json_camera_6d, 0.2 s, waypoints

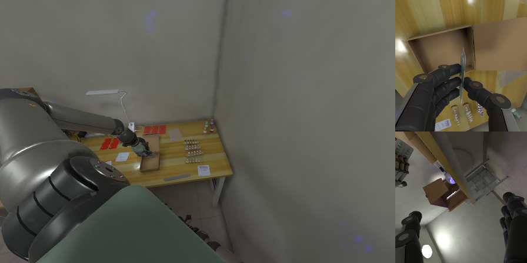R -188 446 692, -88 -20 44, -13 97 19, 126, tips 0 -75 145, 23 74 147, 0 74 147, -23 74 147. L -332 132 868, 15 49 86, 9 -87 48, 0, tips 0 9 144, 23 -8 147, 0 -7 146, -23 -8 147. Camera 1573, 0 -72 -69
{"right": {"position": [-0.188, 0.446, 0.692], "rotation": [0.465, -0.109, 0.879, -0.127, 0.974, 0.188], "gripper": 0.126, "thumb": [0.000, -0.075, 0.145], "index": [0.023, 0.074, 0.147], "middle": [0.000, 0.074, 0.147], "ring": [-0.023, 0.074, 0.147]}, "left": {"position": [-0.332, 0.132, 0.868], "rotation": [-0.985, -0.007, 0.172, 0.090, -0.873, 0.480], "gripper": 0.000, "thumb": [0.000, 0.009, 0.144], "index": [0.023, -0.008, 0.147], "middle": [0.000, -0.007, 0.146], "ring": [-0.023, -0.008, 0.147]}}

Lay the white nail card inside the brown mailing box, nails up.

{"right": {"position": [-0.188, 0.446, 0.693], "rotation": [0.465, -0.109, 0.879, -0.127, 0.974, 0.188], "gripper": 0.126, "thumb": [0.000, -0.075, 0.145], "index": [0.023, 0.074, 0.147], "middle": [0.000, 0.074, 0.147], "ring": [-0.023, 0.074, 0.147]}, "left": {"position": [-0.334, 0.132, 0.863], "rotation": [-0.965, 0.261, -0.007, -0.229, -0.832, 0.506], "gripper": 0.000, "thumb": [0.000, 0.003, 0.142], "index": [0.023, -0.005, 0.146], "middle": [0.000, -0.006, 0.146], "ring": [-0.023, -0.004, 0.145]}}
